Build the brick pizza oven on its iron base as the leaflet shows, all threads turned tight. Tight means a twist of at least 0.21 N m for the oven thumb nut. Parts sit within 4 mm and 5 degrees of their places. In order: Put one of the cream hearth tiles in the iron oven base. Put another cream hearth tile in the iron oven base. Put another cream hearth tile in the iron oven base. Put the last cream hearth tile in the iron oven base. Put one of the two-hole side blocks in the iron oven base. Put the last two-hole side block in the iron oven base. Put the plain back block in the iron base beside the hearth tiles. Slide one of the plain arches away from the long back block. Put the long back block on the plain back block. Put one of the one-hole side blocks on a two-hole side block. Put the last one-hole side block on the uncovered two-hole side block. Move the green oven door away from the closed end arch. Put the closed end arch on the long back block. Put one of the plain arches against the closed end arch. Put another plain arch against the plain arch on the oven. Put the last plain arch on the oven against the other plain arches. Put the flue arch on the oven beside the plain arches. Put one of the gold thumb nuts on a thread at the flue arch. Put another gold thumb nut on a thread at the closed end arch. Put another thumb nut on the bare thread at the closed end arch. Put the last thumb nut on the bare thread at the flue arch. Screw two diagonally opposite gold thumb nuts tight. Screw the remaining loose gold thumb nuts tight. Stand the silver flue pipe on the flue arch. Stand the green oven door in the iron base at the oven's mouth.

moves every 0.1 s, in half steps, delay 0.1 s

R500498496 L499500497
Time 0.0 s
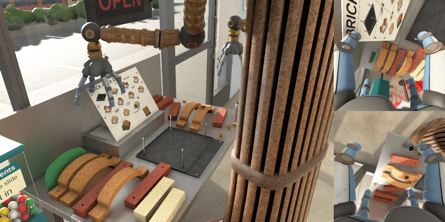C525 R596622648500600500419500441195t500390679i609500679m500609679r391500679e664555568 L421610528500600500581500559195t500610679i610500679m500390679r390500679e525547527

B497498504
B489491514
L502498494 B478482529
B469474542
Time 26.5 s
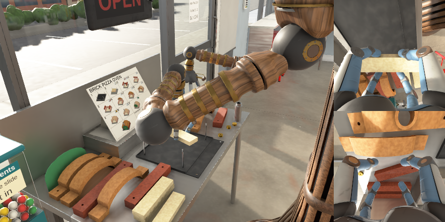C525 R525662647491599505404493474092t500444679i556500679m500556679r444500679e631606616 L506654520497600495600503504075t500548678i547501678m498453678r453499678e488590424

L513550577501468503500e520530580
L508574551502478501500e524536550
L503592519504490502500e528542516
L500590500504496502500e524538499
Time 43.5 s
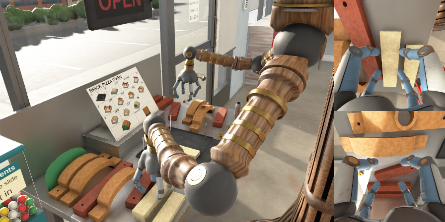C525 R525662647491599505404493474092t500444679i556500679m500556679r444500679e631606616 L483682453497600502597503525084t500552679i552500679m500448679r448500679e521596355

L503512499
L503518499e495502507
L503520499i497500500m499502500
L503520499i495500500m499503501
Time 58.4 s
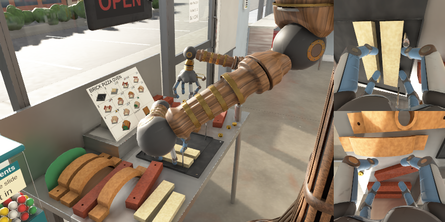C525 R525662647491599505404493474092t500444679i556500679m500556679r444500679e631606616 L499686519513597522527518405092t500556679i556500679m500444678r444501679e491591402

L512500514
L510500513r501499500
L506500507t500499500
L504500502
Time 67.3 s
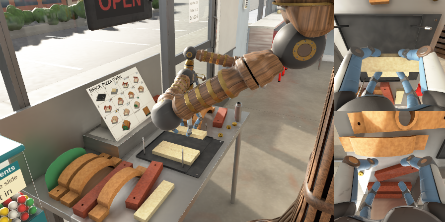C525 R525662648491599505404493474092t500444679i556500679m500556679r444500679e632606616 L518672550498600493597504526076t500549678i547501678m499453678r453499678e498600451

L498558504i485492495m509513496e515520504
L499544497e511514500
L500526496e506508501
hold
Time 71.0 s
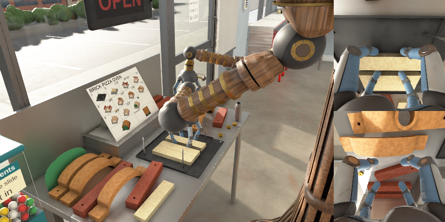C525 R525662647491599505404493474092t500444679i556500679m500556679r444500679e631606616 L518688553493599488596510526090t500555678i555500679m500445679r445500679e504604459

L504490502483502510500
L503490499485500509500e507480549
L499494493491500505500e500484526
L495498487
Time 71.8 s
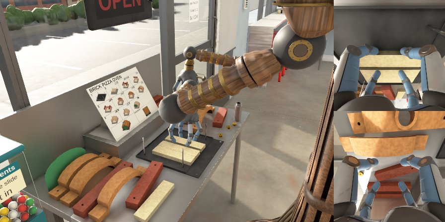C525 R525662647491599505404493474092t500444679i556500679m500556679r444500679e631606616 L516686549487597478596518523091t500555679i555501679m500445679r445500679e503601464

L492500483
L494500484t500500501
hold
L499498493
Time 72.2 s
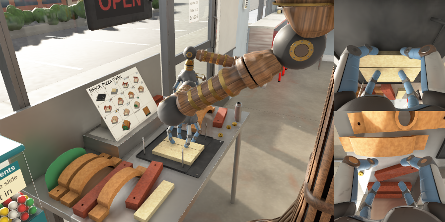C525 R525662647491599505404493474092t500444679i556500679m500556679r444500679e631606616 L514686547487597478596518523091t500556679i556500679m500445679r445500679e502601461

L500498496
Lt500499500
Li499499501
hold
L503498499t500499499i499500500
L505496504i500500499
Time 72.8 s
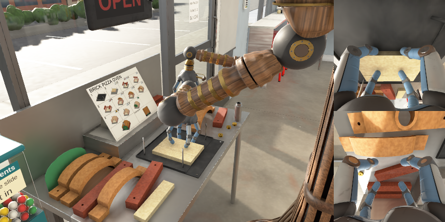C525 R525662647491599505404493474092t500444679i556500679m500556679r444500679e631606616 L514686547487597478596518523090t500555679i555500679m500445679r445500679e502601461

L505488504t500500499
L504470502t500501500
L501448498t500505500i505500500m500496500r496500500e487478505
L499428493t500510500i510500500m500490500r490500500e478468501
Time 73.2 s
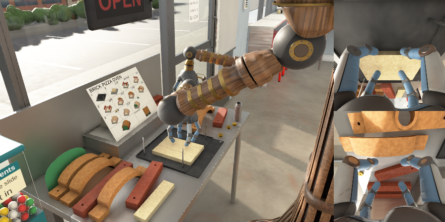C525 R525662647491599505404493474092t500444679i556500679m500556679r444500679e631606616 L515682548487597478596518523090t500555679i555500678m500445679r445500679e501599462

L494420478500504500500t500515500i515500500m500485500r485500500e461446490
L488428447501508498500t500515500i516500500m500484500r484500500e445432461
L480444420502514494500e440430431
L477466401501518492500e451454405
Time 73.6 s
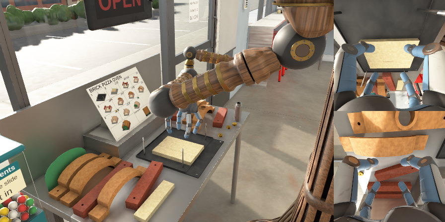C525 R525662648491599505404493474092t500444679i556500679m500556679r444500679e631606616 L514668543486597479596518520119t500570679i569500679m500431679r431500679e493589457

L475482391502520490500e467478390
L475494391504522491500e477488381
L475498391503524493500e484486380
L475498391503524493500e491482379
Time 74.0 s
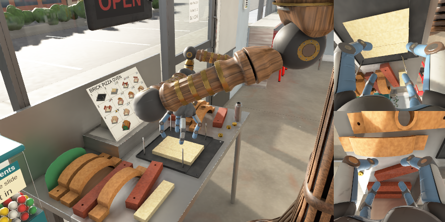C525 R525662647491599505404493474092t500444679i556500679m500556679r444500679e632606616 L508663518489598485599512503129t500574679i575500679m500426679r426500679e484581426

L476500394503524493500e498478377
L474500393505524493500e507474377
L474500393504524495500e514470376
L474498393504522495500e522466379
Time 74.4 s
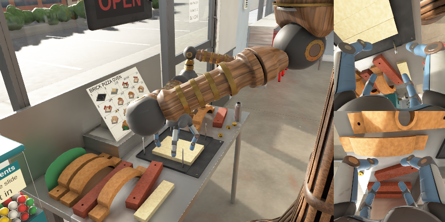C525 R525662647491599505404493474092t500444679i556500679m500556679r444500679e632606616 L502663494491599491598508484129t500574679i575500679m500426679r426500679e486576397

L476498394505522493500e529462382
L476500394504524495500e535458382
L476500394504524495500e544458388
L476502394506522496500e552456394
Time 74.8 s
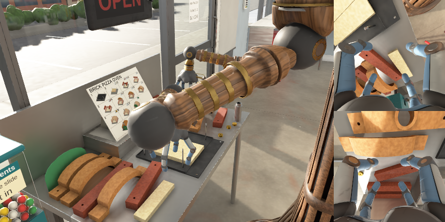C525 R525662647491599505404493474092t500444679i556500679m500556679r444500679e631606616 L497663474493600496595506468129t500574679i575500679m500426679r426500679e491569376

L477510397505522498500e561470398
L478522399503520497500e567488409
L481542413503514497500e557496433
L486566442503508499500
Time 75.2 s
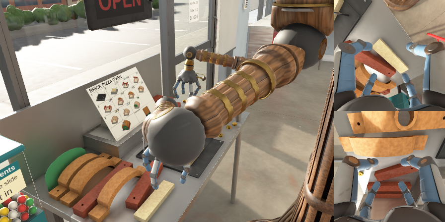C525 R525662647491599505404493474092t500444679i556500679m500556679r444500679e631606616 L492666451495600501588505453129t500574679i575500679m500426679r426500679e506562352

L493576466
L498566488
L501544498499500502500
L504518502
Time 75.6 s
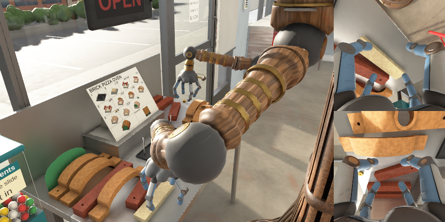C525 R525662647491599505404493474092t500444679i556500679m500556679r444500679e631606616 L490682442496600503586505450129t500574679i575500679m500426679r426500679e512569348

L504502500
hold
hold
hold
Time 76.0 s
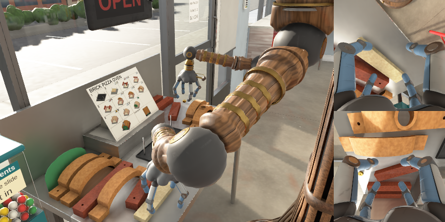C525 R525662647491599505404493474092t500444679i556500679m500556679r444500679e631606616 L490683442495600503586505450129t500574679i575500679m500426679r426500679e513569347

hold
L501498503
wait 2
L502500501
hold
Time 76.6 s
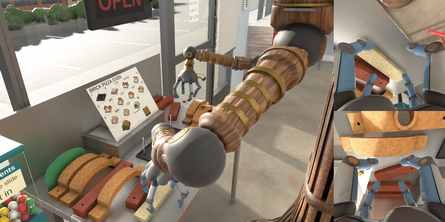C525 R525662647491599505404493474092t500444679i556500679m500556679r444500679e631606616 L490683443495600503586505450129t500574679i575500679m500426679r426500679e512570348

hold
L502508501
L503518503
L503520503
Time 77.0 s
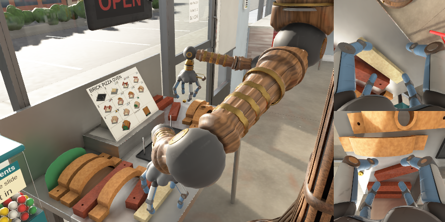C525 R525662647491599505404493474092t500444679i556500679m500556679r444500679e631606616 L490686443496600503586505450128t500574679i575500679m500426679r426500679e512571349

L500518500
L501516498m500497500
L501516498m500495500e491506511
L507514494m500493500
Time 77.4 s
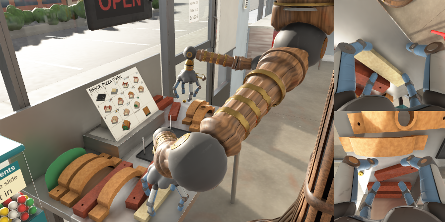C525 R525662647491599505404493474092t500444679i556500679m500556679r444500679e631606616 L490688443494600503586507449125t500574679i575500679m500430678r426500679e513573349

L513508490m500492501
L519506486m499493501
L522504485
L524504484
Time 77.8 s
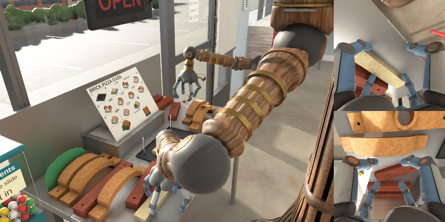C525 R525662647491599505404493474092t500444679i556500679m500556679r444500679e631606616 L493689442494600504586507449137t500574679i575500679m501418678r426500679e515573347

L524504484m499505501
L518504488m499511501
Lm499514501
L503494497m499517501
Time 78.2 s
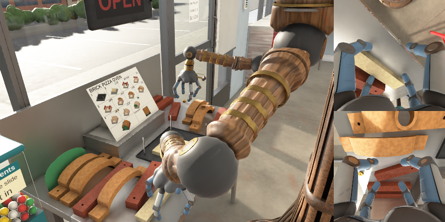C525 R525662647491599505404493474092t500444679i556500679m500556679r444500679e631606616 L496689440494600504586507449141t500574679i575500679m501413678r426500679e517573345

L500482500m499519501
L499474502m499517501
L502470501m499511500
L503478499m500498500
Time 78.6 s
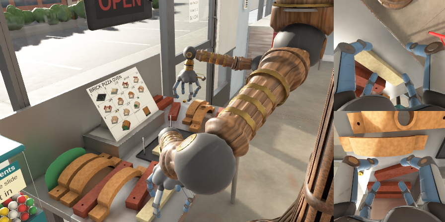C525 R525662647491599505404493474092t500444679i556500679m500556679r444500679e631606616 L495684440495600503586506450122t500574679i575500679m499433679r426500679e516570345

Lm501493500
hold
hold
L492488503497500497500
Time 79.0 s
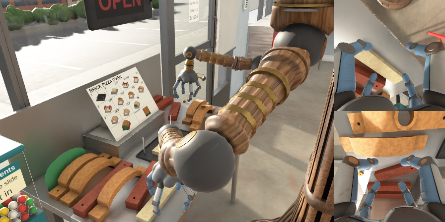C525 R525662647491599505404493474092t500444679i556500679m500556679r444500679e631606616 L495683440495600503586505450128t500574679i575500679m500427679r426500679e516569345

L484480506496500494500
L486500507496500494500e473492523
L489520504498500495500
L497518503
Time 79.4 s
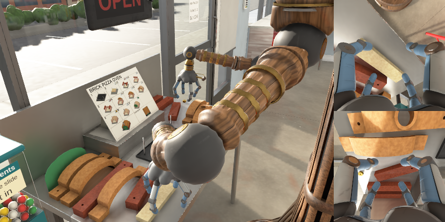C525 R525662647491599505404493474092t500444679i556500679m500556679r444500679e631606616 L492684441500600500586500449129t500574679i575500679m500426679r426500679e511568349

hold
L503498499
hold
L502500501
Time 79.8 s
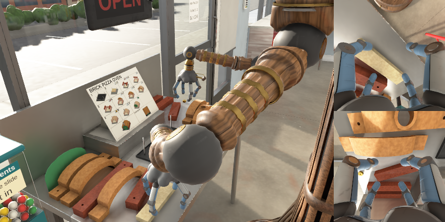C525 R525662647491599505404493474092t500444679i556500679m500556679r444500679e631606616 L492684441500600500586500449129t500574679i575500679m500426679r426500679e511569349

L502512501
L504522502
L504520502
L502516501
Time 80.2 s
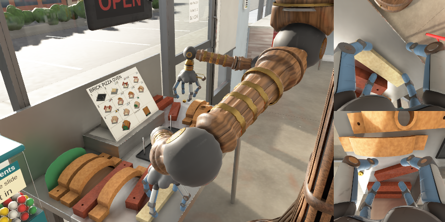C525 R525662647491599505404493474092t500444679i556500679m500556679r444500679e631606616 L492688442500600500586500449129t500574679i575500679m500426679r426500679e511571350

L502514501
L504512500
L509510493498498499500
L516504489m500498499
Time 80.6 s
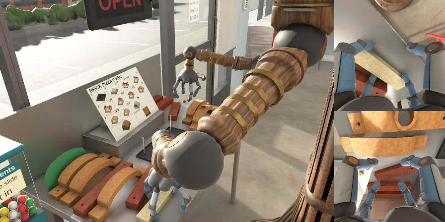C525 R525662647491599505404493474092t500444679i556500679m500556679r444500679e631606616 L493691441500600500587501450130t500574679i575500679m501425679r426500679e512573350

L521500487
L521500487m499502500
L515498491m499505500
Lm499507500
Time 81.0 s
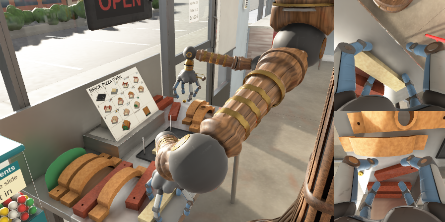C525 R525662647491599505404493474092t500444679i556500679m500556679r444500679e631606616 L496691439500600500587500450134t500574679i575500679m500421678r426500679e514573348

L499486502m499507500
L496474505
L497470501m500505500e488478502
L502472501m500501500
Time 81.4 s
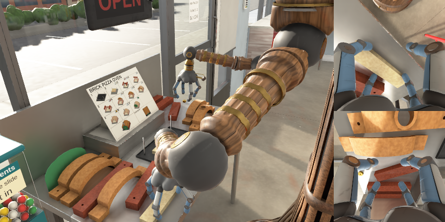C525 R525662647491599505404493474092t500444679i556500679m500556679r444500679e631606616 L496687439500600500587500450127t500574679i575500679m499427678r426500679e513570347

L502482501m501499500
Lm501498500
L501498498
hold
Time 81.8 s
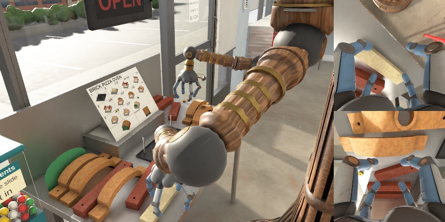C525 R525662647491599505404493474092t500444679i556500679m500556679r444500679e631606616 L496684440500600500587500450128t500574679i575500679m500427678r426500679e512569347

hold
hold
hold
L504500500
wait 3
